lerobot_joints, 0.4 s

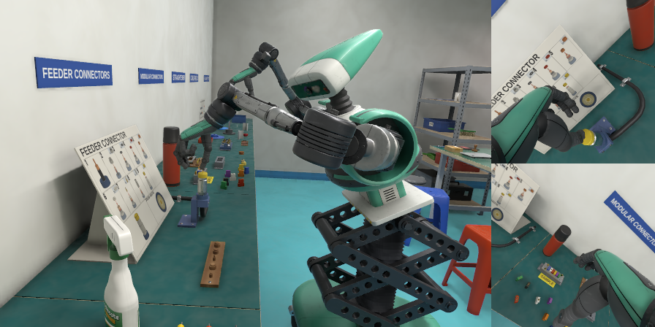R joints 148 81 -72 120 -84 101 -140, 465 -305 989, 0 1 -100, 100 0 0, 96, tips 15 -12 123, 21 106 124, 4 106 125, -13 107 122, -28 104 102. L joints 130 50 -88 114 75 -74 52, 599 104 837, 1 -1 -100, -97 25 -1, 31, tips 16 -24 125, 23 -70 125, 6 -70 125, -10 -40 66, -21 -39 59. Torso joints 45. Camera 519 1041 1075, -7 -97 -24, -100 6 5
{"right_j1.pos": 147.8, "right_j2.pos": 80.8, "right_j3.pos": -72.4, "right_j4.pos": 120.4, "right_j5.pos": -83.7, "right_j6.pos": 101.4, "right_j7.pos": -139.7, "right_grip.pos": 100, "right_thumb_x.pos": 14.9, "right_thumb_y.pos": -12.0, "right_thumb_z.pos": 123.1, "right_index_x.pos": 21.1, "right_index_y.pos": 105.6, "right_index_z.pos": 124.2, "right_middle_x.pos": 3.9, "right_middle_y.pos": 106.3, "right_middle_z.pos": 125.3, "right_ring_x.pos": -12.6, "right_ring_y.pos": 106.7, "right_ring_z.pos": 121.6, "right_little_x.pos": -28.2, "right_little_y.pos": 104.4, "right_little_z.pos": 102.2, "left_j1.pos": 130.0, "left_j2.pos": 50.0, "left_j3.pos": -87.9, "left_j4.pos": 113.5, "left_j5.pos": 74.6, "left_j6.pos": -74.0, "left_j7.pos": 52.3, "left_grip.pos": 32, "left_thumb_x.pos": 15.7, "left_thumb_y.pos": -23.9, "left_thumb_z.pos": 124.7, "left_index_x.pos": 23.3, "left_index_y.pos": -70.1, "left_index_z.pos": 125.4, "left_middle_x.pos": 6.4, "left_middle_y.pos": -69.9, "left_middle_z.pos": 125.2, "left_ring_x.pos": -9.8, "left_ring_y.pos": -40.4, "left_ring_z.pos": 66.1, "left_little_x.pos": -21.4, "left_little_y.pos": -39.2, "left_little_z.pos": 59.3, "t1.pos": 45.3}

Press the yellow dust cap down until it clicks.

{"right_j1.pos": 147.8, "right_j2.pos": 80.9, "right_j3.pos": -72.5, "right_j4.pos": 120.4, "right_j5.pos": -83.8, "right_j6.pos": 101.3, "right_j7.pos": -139.7, "right_grip.pos": 100, "right_thumb_x.pos": 14.9, "right_thumb_y.pos": -12.0, "right_thumb_z.pos": 123.1, "right_index_x.pos": 21.1, "right_index_y.pos": 105.6, "right_index_z.pos": 124.2, "right_middle_x.pos": 3.9, "right_middle_y.pos": 106.3, "right_middle_z.pos": 125.3, "right_ring_x.pos": -12.6, "right_ring_y.pos": 106.7, "right_ring_z.pos": 121.6, "right_little_x.pos": -28.2, "right_little_y.pos": 104.3, "right_little_z.pos": 102.2, "left_j1.pos": 132.5, "left_j2.pos": 49.6, "left_j3.pos": -84.6, "left_j4.pos": 112.1, "left_j5.pos": 79.0, "left_j6.pos": -77.8, "left_j7.pos": 50.6, "left_grip.pos": 73, "left_thumb_x.pos": 15.0, "left_thumb_y.pos": -1.8, "left_thumb_z.pos": 124.7, "left_index_x.pos": 23.4, "left_index_y.pos": -91.3, "left_index_z.pos": 125.4, "left_middle_x.pos": 6.5, "left_middle_y.pos": -92.1, "left_middle_z.pos": 125.2, "left_ring_x.pos": -9.9, "left_ring_y.pos": -40.1, "left_ring_z.pos": 65.7, "left_little_x.pos": -21.1, "left_little_y.pos": -39.2, "left_little_z.pos": 58.9, "t1.pos": 45.4}
